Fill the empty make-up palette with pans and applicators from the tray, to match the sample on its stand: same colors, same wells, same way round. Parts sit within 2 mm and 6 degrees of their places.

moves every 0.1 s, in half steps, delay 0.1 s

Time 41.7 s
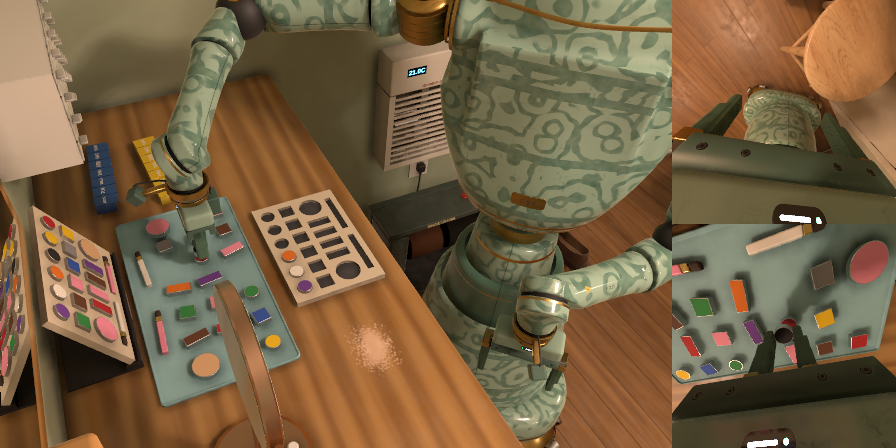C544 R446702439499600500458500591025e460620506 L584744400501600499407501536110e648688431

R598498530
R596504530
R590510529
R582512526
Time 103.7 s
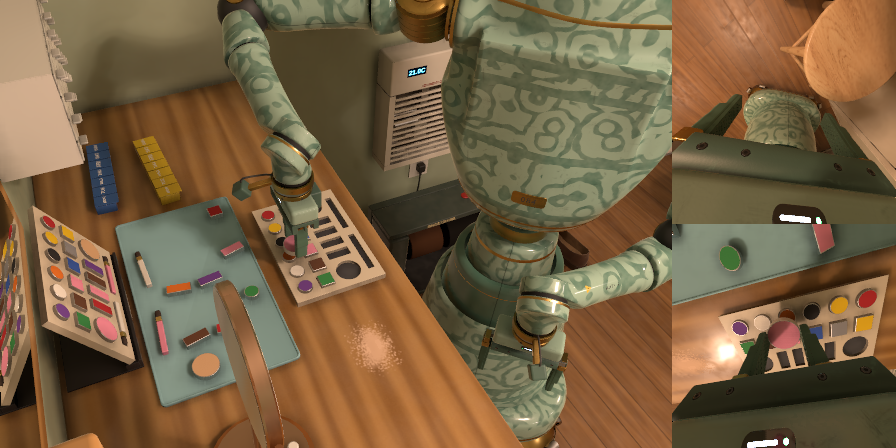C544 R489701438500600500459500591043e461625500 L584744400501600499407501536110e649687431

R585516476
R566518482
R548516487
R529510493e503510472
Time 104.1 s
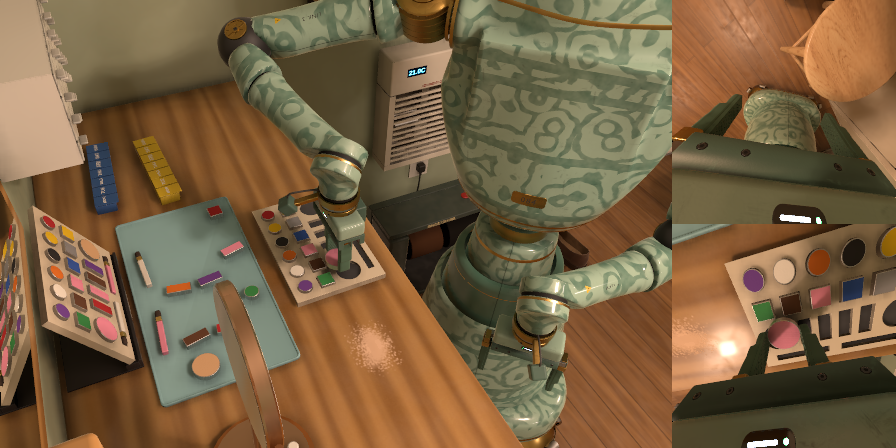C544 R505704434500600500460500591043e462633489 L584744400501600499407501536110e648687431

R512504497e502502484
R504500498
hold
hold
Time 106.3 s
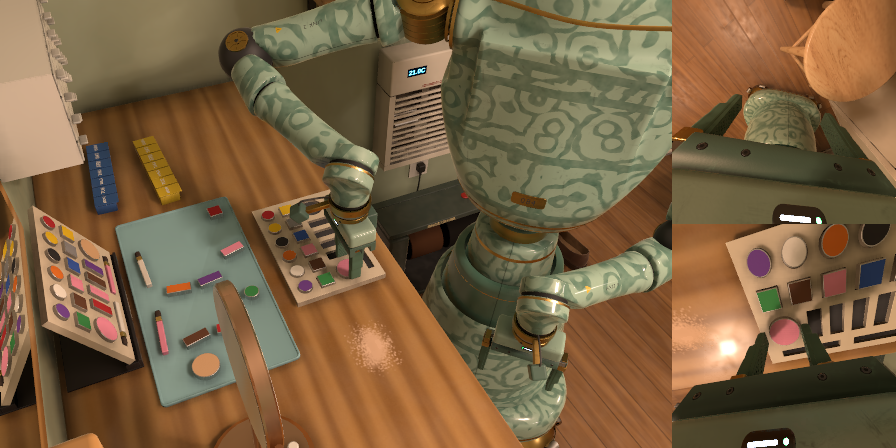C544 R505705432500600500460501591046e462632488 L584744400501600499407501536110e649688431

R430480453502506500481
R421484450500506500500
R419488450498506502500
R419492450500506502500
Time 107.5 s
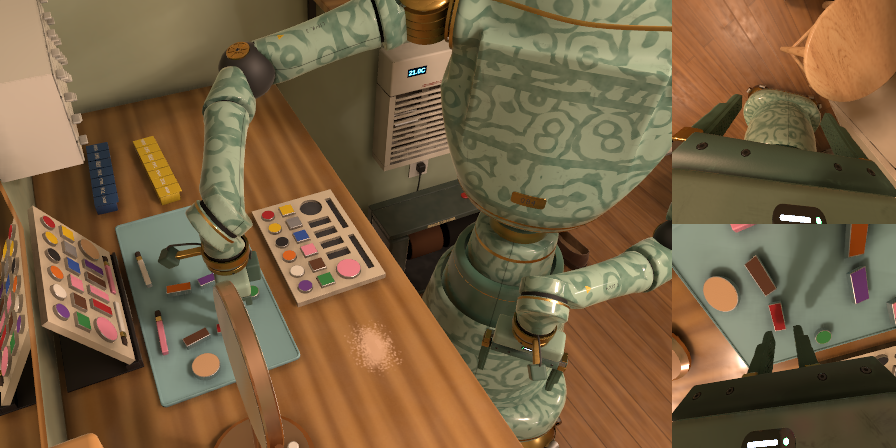C544 R460704402501600501472500596027e465633472 L584744400501600499407501536110e649688431

R492506495500504502500
hold
hold
hold
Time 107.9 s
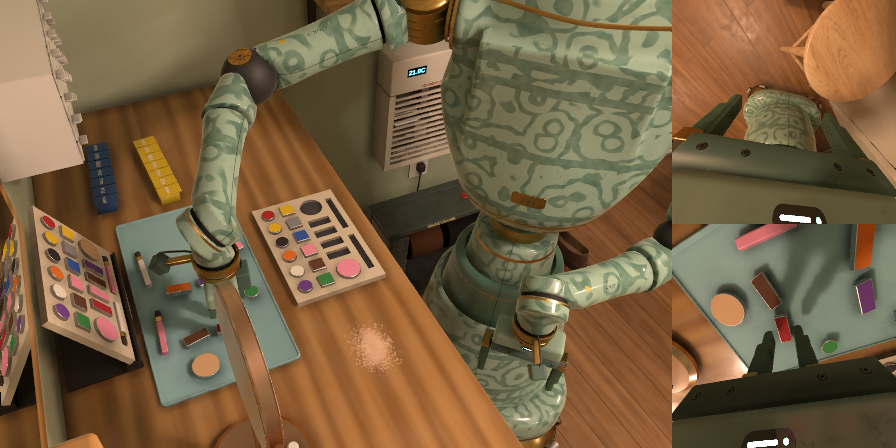C544 R458705401501600500475500597027e465633471 L584744400501600499407501536110e649688431

R500508500
R500518500500502502500
R500518500
R502512500
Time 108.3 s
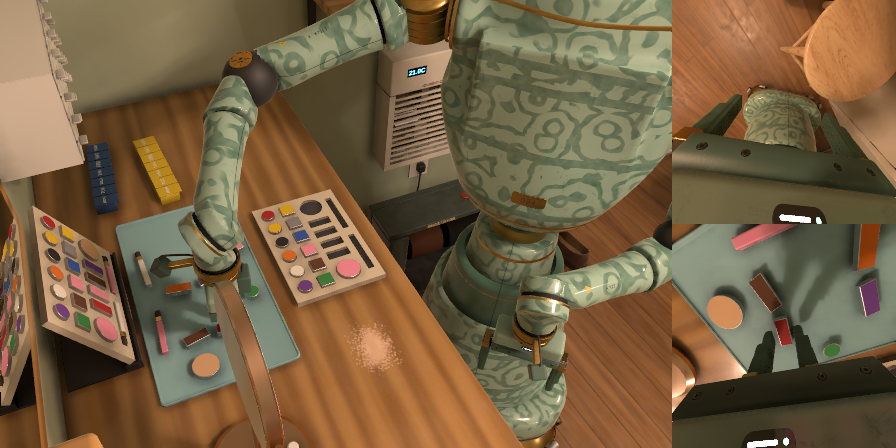C544 R458708401500600500476500597027e466635471 L584744400501600499407501536110e649688431

R502508500
hold
hold
R500500500500500500489
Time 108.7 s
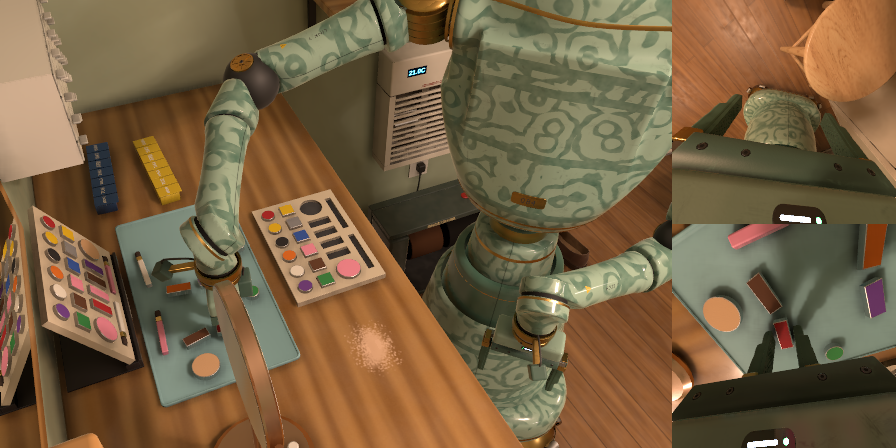C544 R458709401500600500476500597027e466635470 L584744400501600499407501536110e649688431

hold
hold
R502498502500500500497
hold
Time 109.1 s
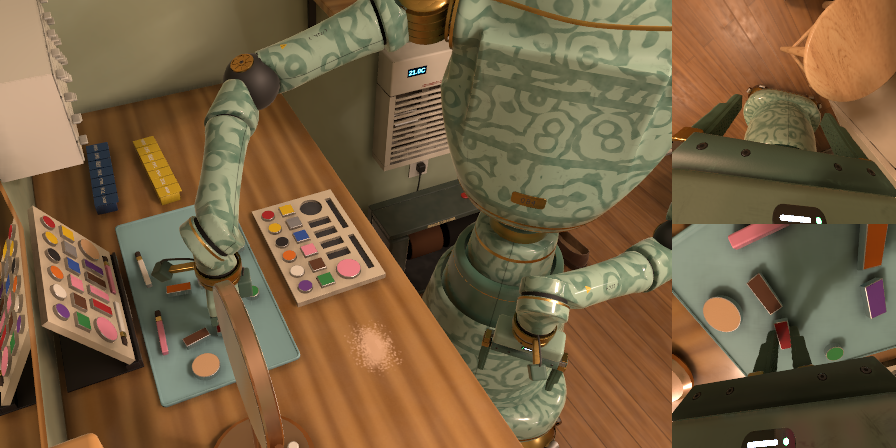C544 R458709401500600500476500597017e466635470 L584744400501600499407501536110e649688431

hold
R500498500
R500486500
R504474502
R517470516500498500500
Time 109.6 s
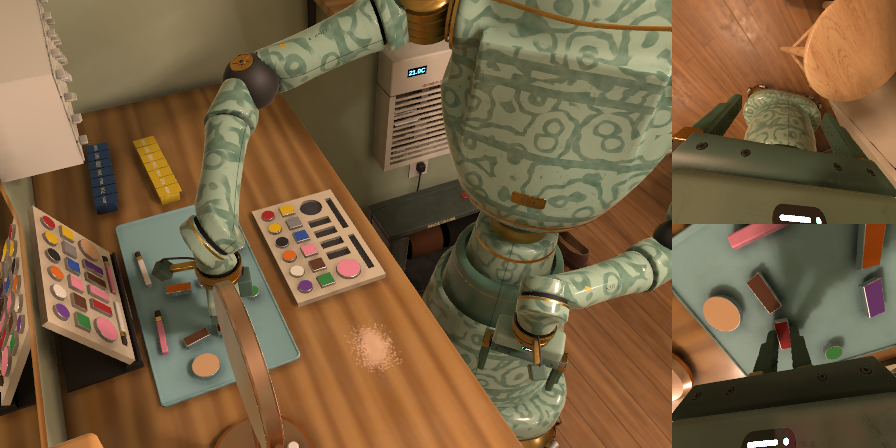C544 R458708401500600500476500597017e465634471 L583744400501600499407501536110e649688431

R531474529500496500500
R552478547500494498500
R566482561500494498500
R573486570500494500500
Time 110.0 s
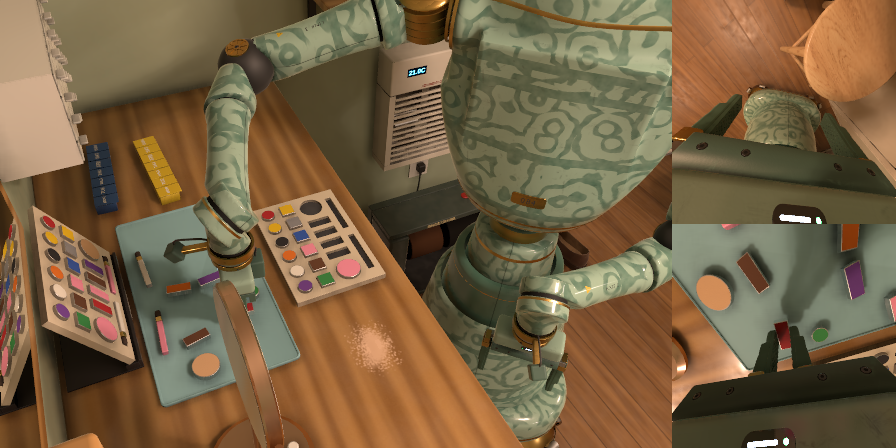C544 R466702408500600500472500596017e462631481 L583744400501600499407501536110e649688431

R575490570500494498500
R575494570502494498500
R575498570502494498500
R575504572502494498500
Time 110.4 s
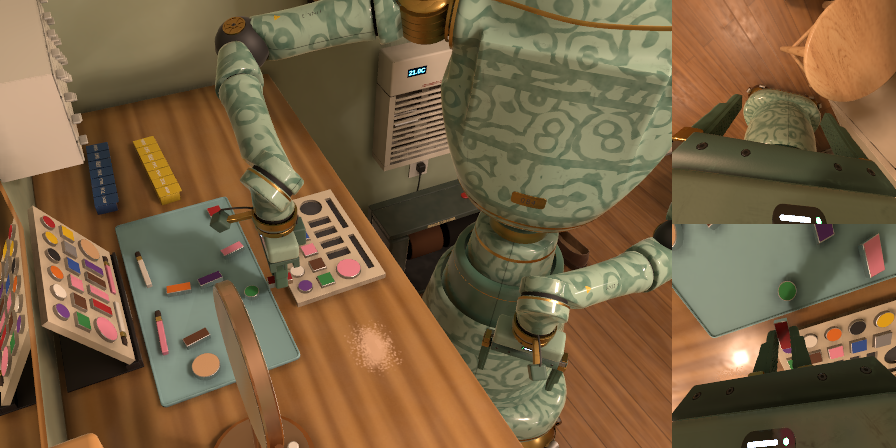C544 R482700423499600500468500595017e461628492 L584744400501600499407501536110e649688431

R573506570500494498500
R570512565500494498500
R563516558502494500500
R548516545502492500500
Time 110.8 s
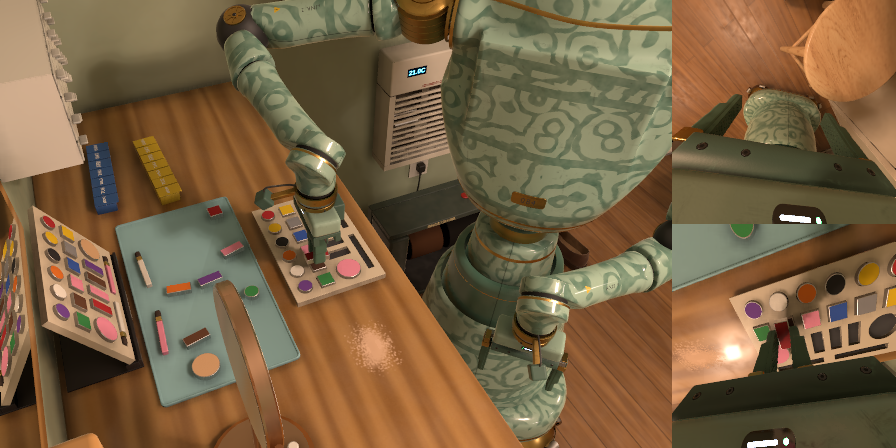C544 R497702437500600499464501593017e461628498 L584744400501600499407501536110e649688431

R533516531500492498500
R518512518
R509506507500496500500
hold
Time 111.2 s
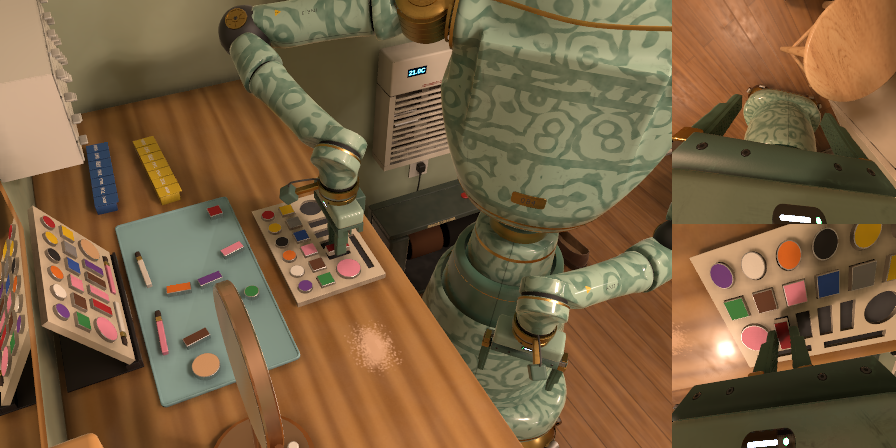C544 R503705443500600499460500592017e461629499 L584744400501600499407501536110e649688431

hold
hold
R500504502
R502508502500498500500
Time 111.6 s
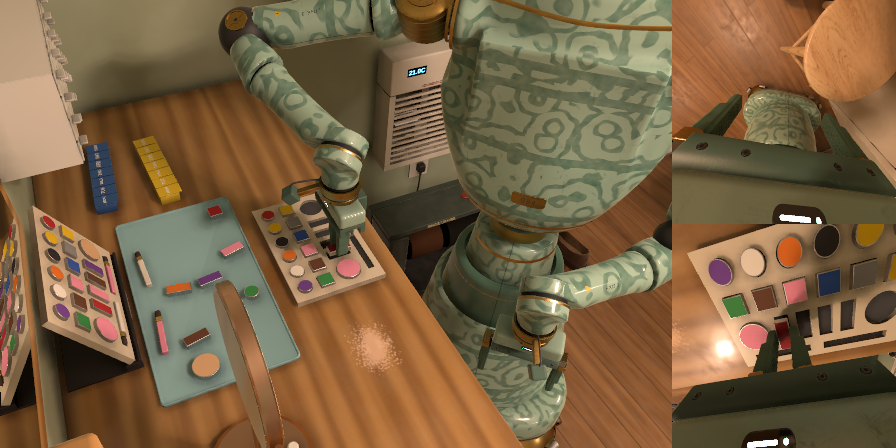C544 R503706443500600500459500591017e461629499 L584744400501600499407501536110e649688431

R502510502
R500510500
R500508500
R500508500
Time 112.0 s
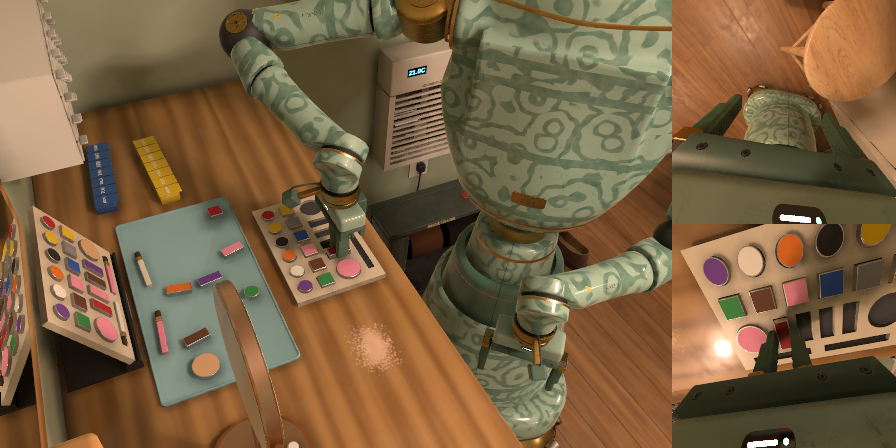C544 R503708443500600500458500591017e461630498 L584744400501600499407501536110e649688431

R502506500
hold
hold
R502502500500500500503
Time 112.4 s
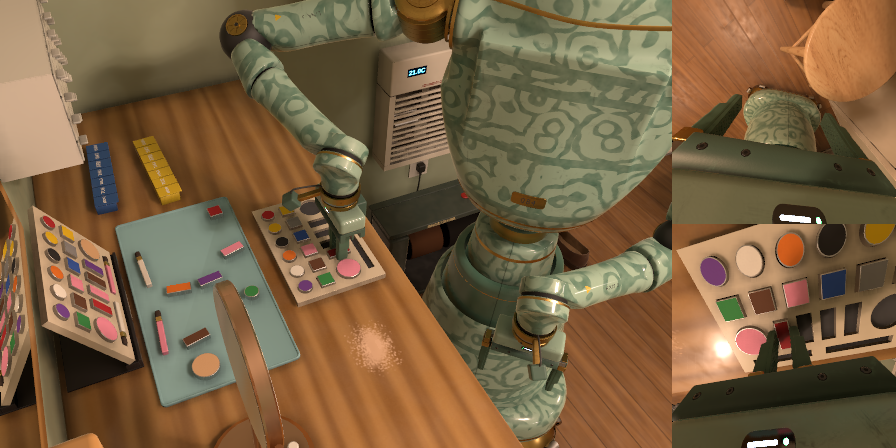C544 R503709443500600500458500591017e461630498 L584744400501600499407501536110e649688431

hold
R500494500
R500482500
R490474501
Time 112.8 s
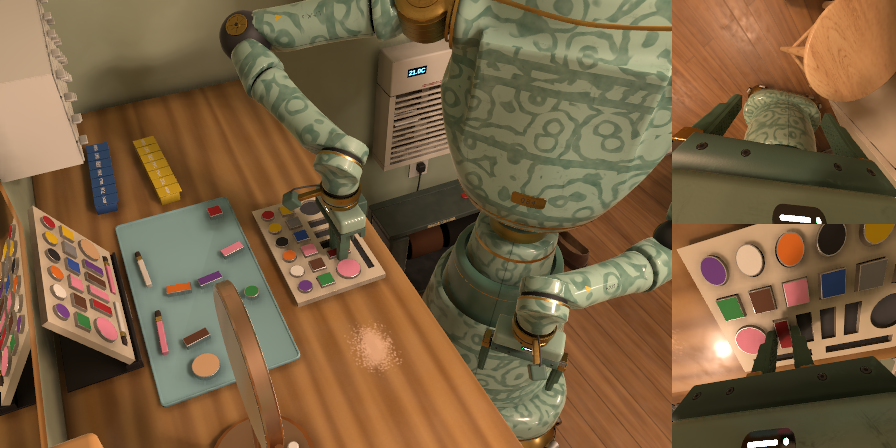C544 R503708443500600500458500591020e461630498 L584744400501600499407501536110e649688431

R470474503500496500500
R443478502500492500500
R421482502500492498500
R409484503500492498507
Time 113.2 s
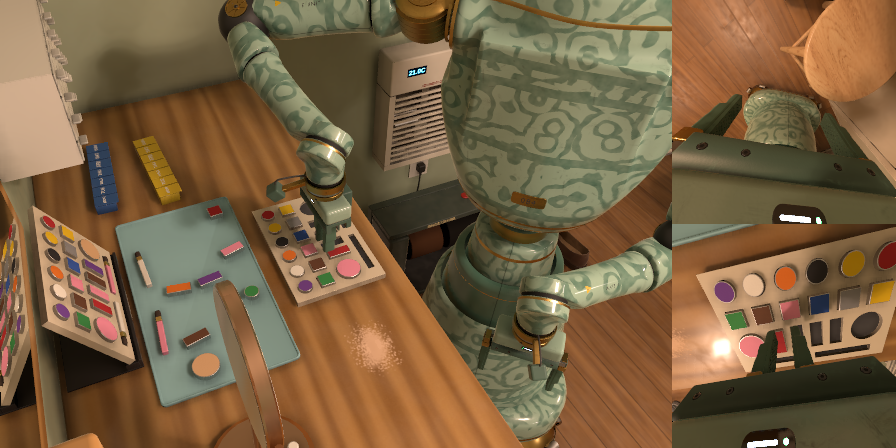C544 R492703443500600500454500589020e461623505 L584744400501600499407501536110e649688431

R405488505500490500500
R403494504500490502500
R403500504500490502500
R405504505500490500500
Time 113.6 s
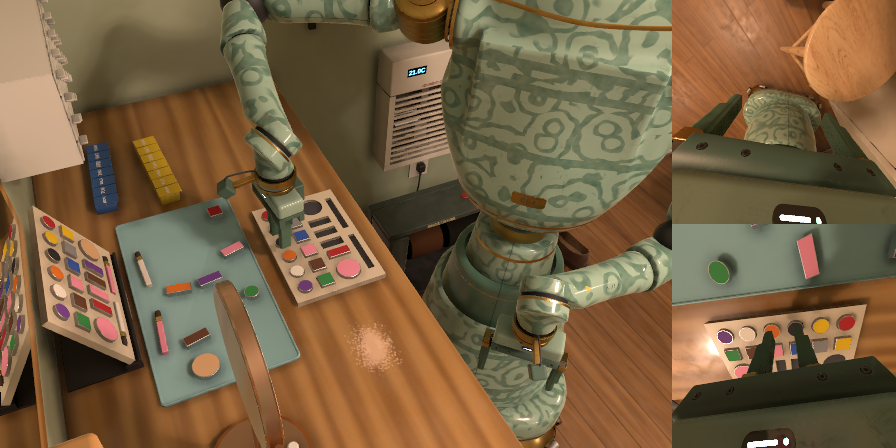C544 R471702444500600500448500585027e461618511 L584744400501600499407501536110e649688431

R413510503500492500500
R429512503500492502500
R449514503500490502500
R468512503500490502500
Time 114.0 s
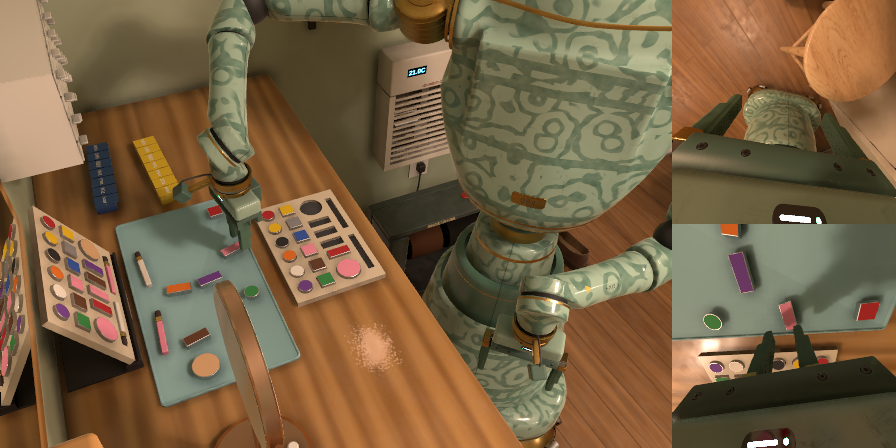C544 R455704445500600500442500582027e461618510 L583744400501600499407501536110e649688431

R484508500500492500500
hold
hold
hold
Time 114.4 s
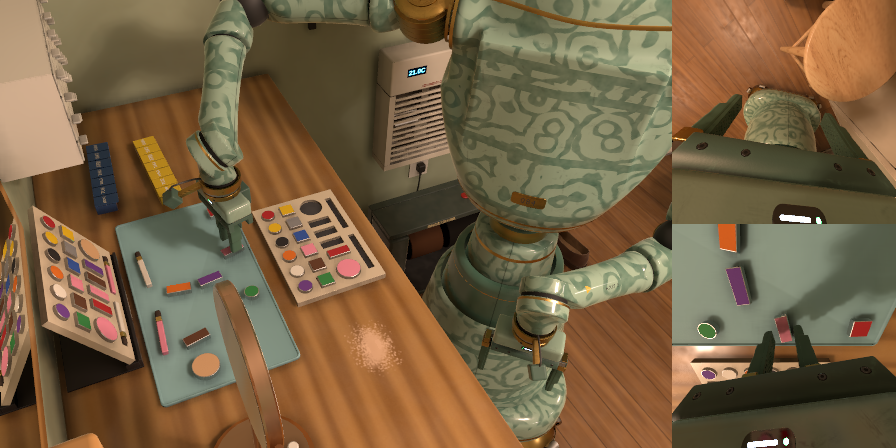C544 R453705445501600500439500579027e461619510 L584744400501600499407501536110e649688431

hold
R500508502
R502518502
R502518500
R502512500
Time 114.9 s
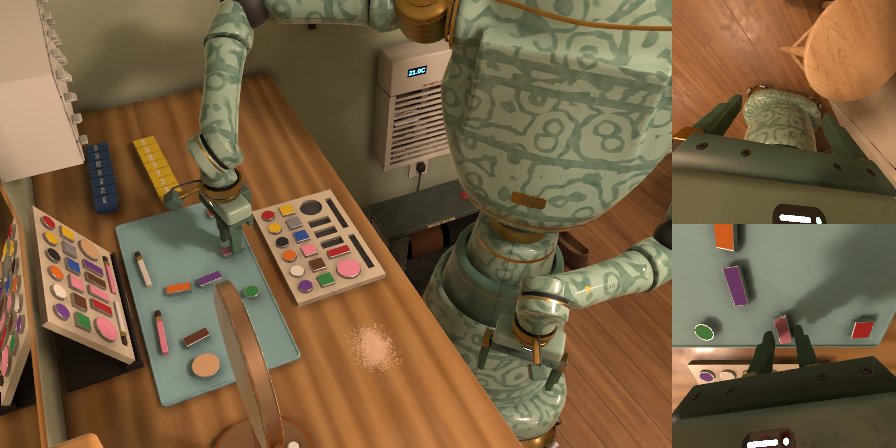C544 R453708445500600500439500579027e461620509 L584744400501600499407501536110e649688431

R502508500
R500504500
hold
hold
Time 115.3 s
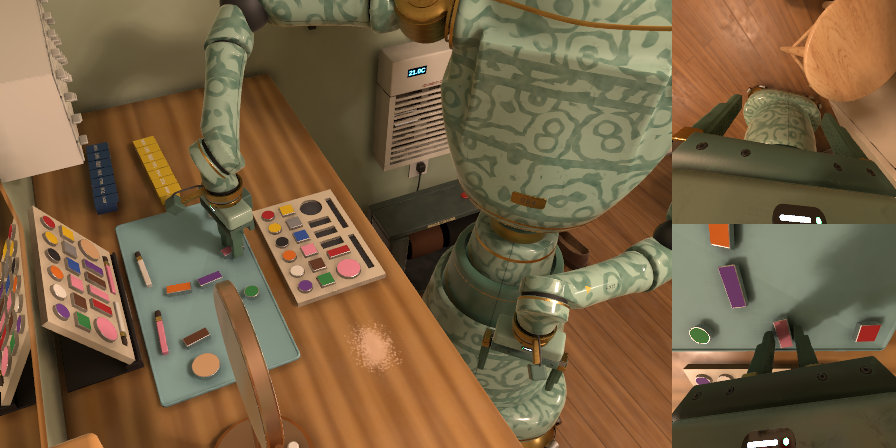C544 R453709445500600500439500580027e461620509 L584744400501600499407501536110e649688431

R502500500500500500488
hold
hold
R500498502
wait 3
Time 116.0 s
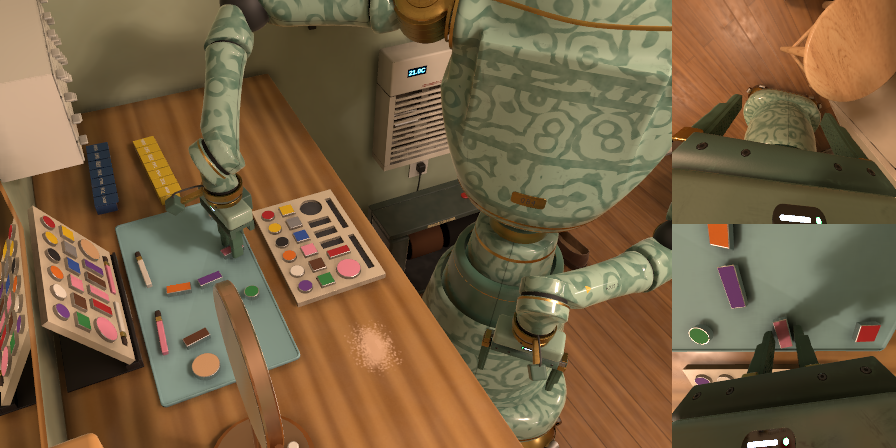C544 R454709445500600500439500579017e461620509 L584744400501600499407501536110e649688431

hold
R500498500
R500486500
R504474500
R520472502500502500500
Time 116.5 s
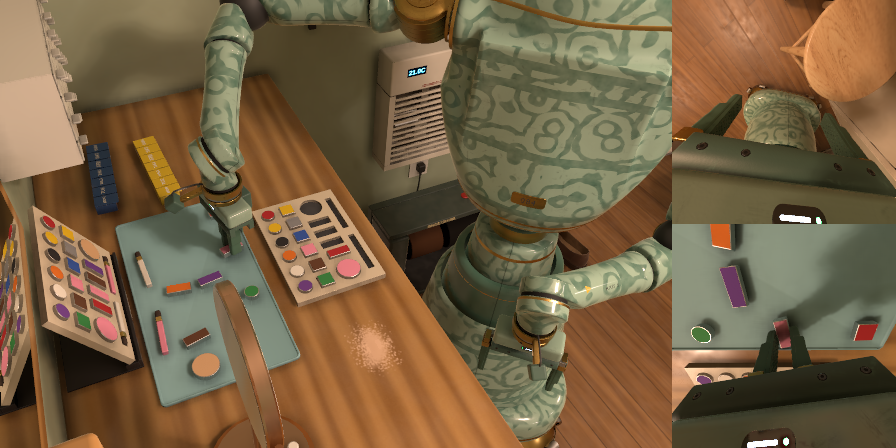C544 R454707445500600500439500579017e461619510 L583744400501600499407501536110e649688431

R540478504500506502500
R564482506500508500500
R584484508500508500500
R590488509500510500500
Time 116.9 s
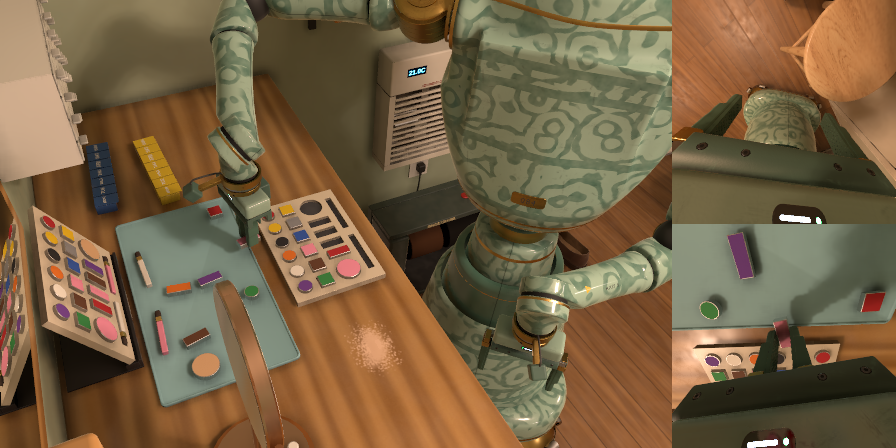C544 R466703446500600500443500582017e462617512 L584744400501600499407501536110e649688431

R591494511500510500500
R591500511500510498500
R592502509500510498500
R586506509500510500500
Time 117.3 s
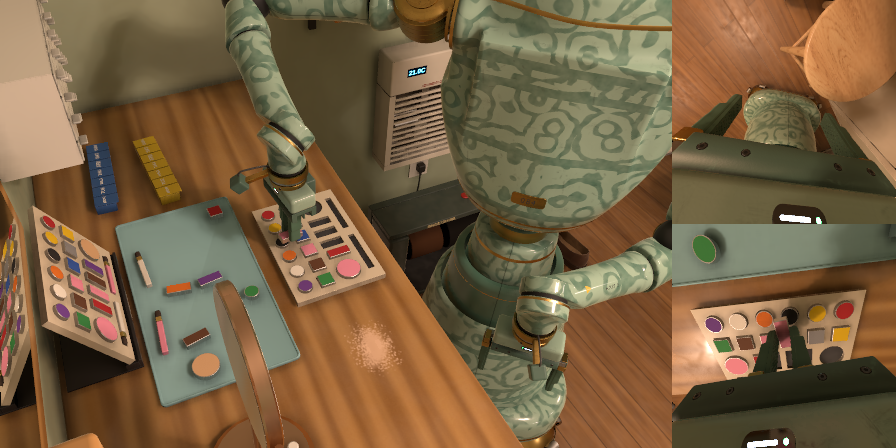C544 R486702448500600500450500587017e462619511 L584744400501600499407501536110e649688431

R578510508500508500500e497520472
R560514506500510498500
R540512504500510498500
R522510504502508498500
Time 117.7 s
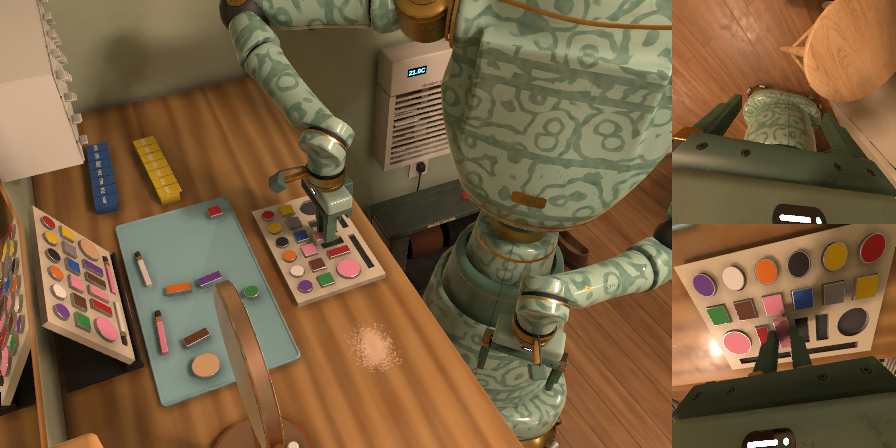C544 R499705450500600500456500590017e461623506 L583744400501600499407501536110e648687431

R510504501500506500500
R504502500
hold
hold
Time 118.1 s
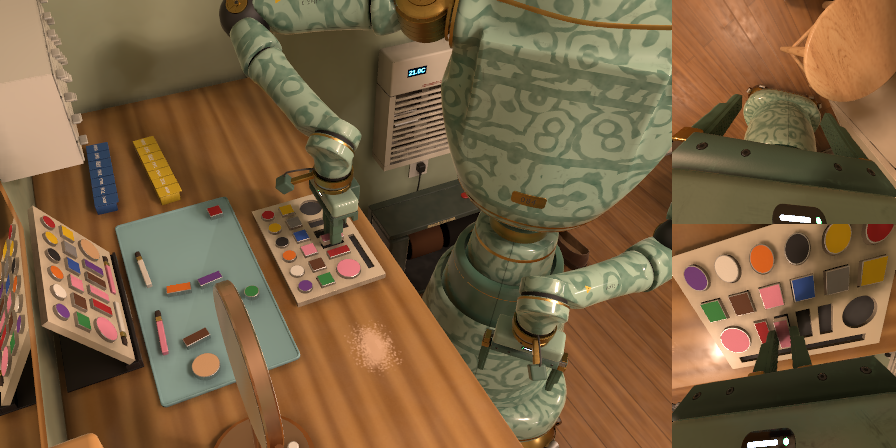C544 R500706450500600500459500591017e461624505 L584744400501600499407501536110e649687431

R500504502
R500508502
R502510502
R500510502
R500510500
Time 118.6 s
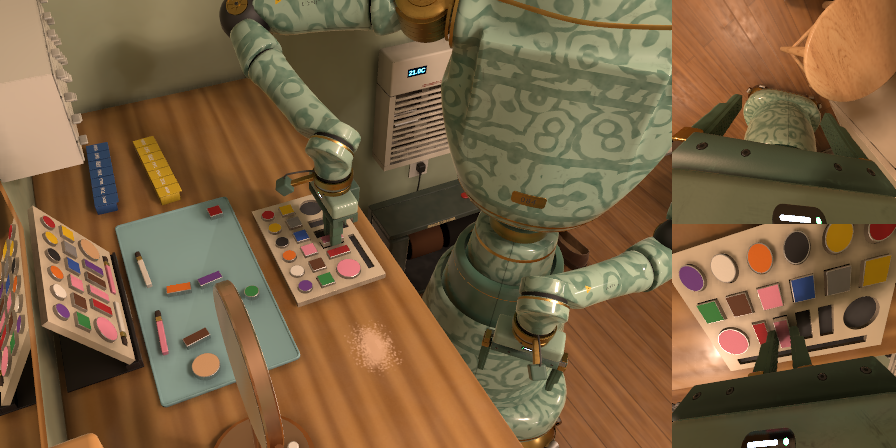C544 R500707450500600500459500591017e461625505 L584744400501600499407501536110e649687431

R500508500
R500506500
hold
hold
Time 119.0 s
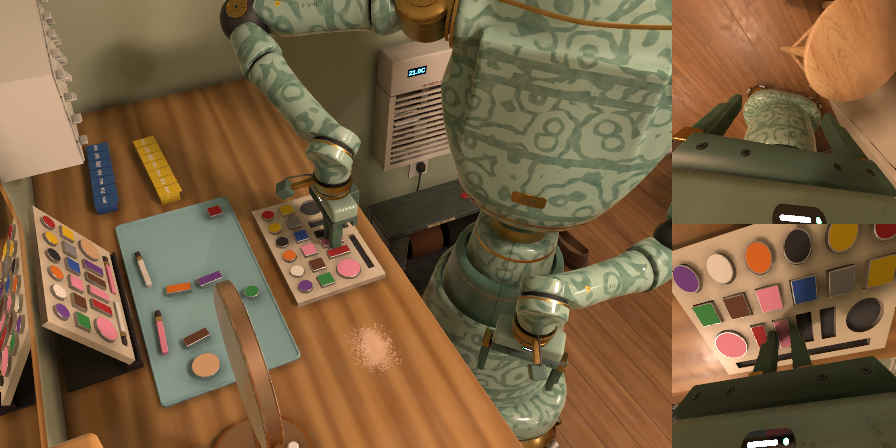C544 R500709450500600500459500591017e461625505 L584744400501600499407501536110e649687431

R500500500
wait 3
R500500500500500500503
hold
R500496500
R502484502
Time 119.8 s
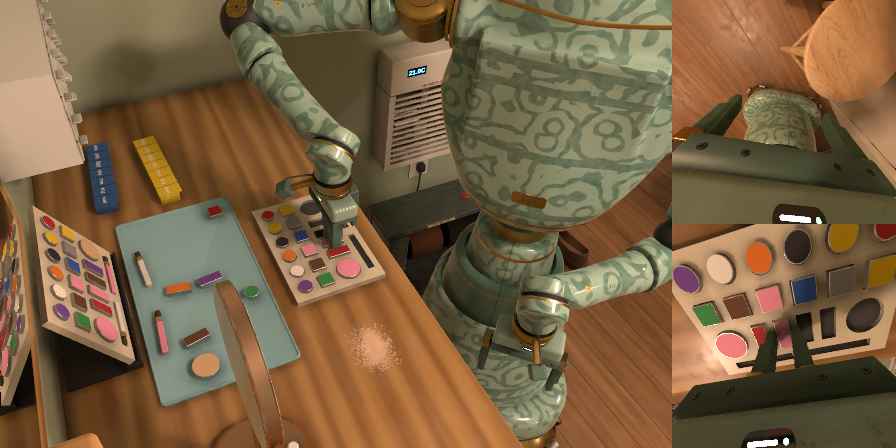C544 R500709450500600500459500591020e461625505 L584744400501600499407501536110e649687431

R496476496
R480474480
R460476460500496500500
R441478442500494500500
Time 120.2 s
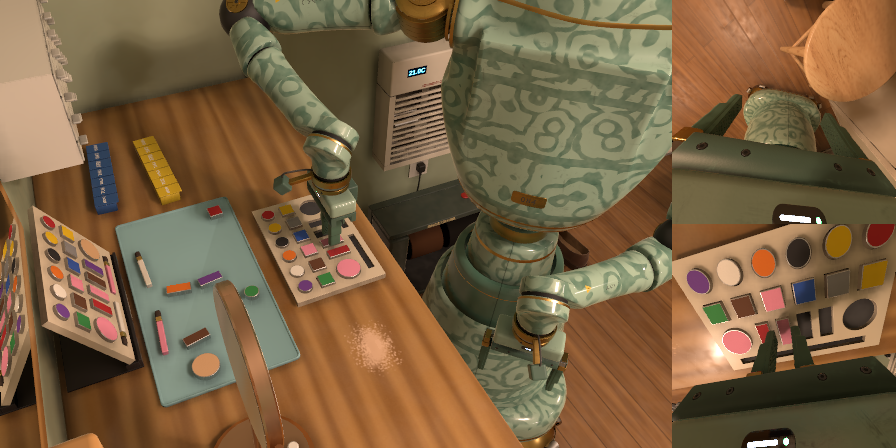C544 R497704447500600500459500591020e461623505 L584744400501600499407501536110e649687431

R430478431500494500507
R425482426500494500500
R425488426500494500500
R425492424500494502500
